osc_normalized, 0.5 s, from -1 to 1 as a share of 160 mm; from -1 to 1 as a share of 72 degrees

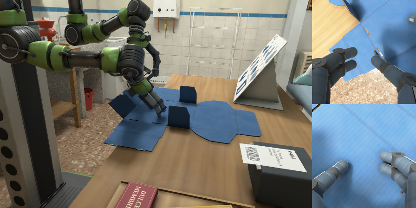R 526 -34 882, 42 34 -84, 72 -68 9, 50, tips 0 -35 145, 12 32 147, -12 33 146. L 464 123 997, 49 5 -87, -56 -74 -36, 22, tips 0 20 146, 12 -19 147, -12 -19 147. Base. Camera 715 -779 1206, -23 90 -37, 97 25 3

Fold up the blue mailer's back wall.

[0.003, 0.004, -0.002, 0.000, 0.000, 0.000, 0.12, 0.000, 0.000, 0.000, 0.000, 0.000, 0.000, 0.000, 0.000, 0.000, 0.717, 0.000, -0.147, -0.163, 0.382, 0.425, 0.66, 0.000, 0.000, 0.000, 0.000, 0.000, 0.000, 0.000, 0.000, 0.000, 0.000, 0.000, 0.000]
